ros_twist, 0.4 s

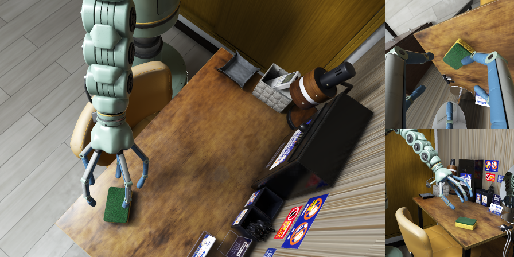R 434 -581 126, 36 -51 -79, 92 35 19, 112, tips 0 -63 191, 48 -15 191, 37 50 191, -37 50 192, -59 -19 192. Camera 600 -597 862, -14 34 -93, 78 61 11

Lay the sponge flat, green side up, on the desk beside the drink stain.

twist: {linear: {x: -0.028, y: 0.045, z: 0.073}, angular: {x: 0.04, y: 0.01, z: -0.01}}
gripper: {position: 0.164}
thumb: {thumb_x: 0.000, thumb_y: -0.049, thumb_z: 0.002}
index: {index_x: 0.063, index_y: -0.020, index_z: 0.001}
middle: {middle_x: 0.034, middle_y: 0.046, middle_z: 0.001}
ring: {ring_x: -0.033, ring_y: 0.046, ring_z: 0.001}
little: {little_x: -0.053, little_y: -0.017, little_z: 0.001}
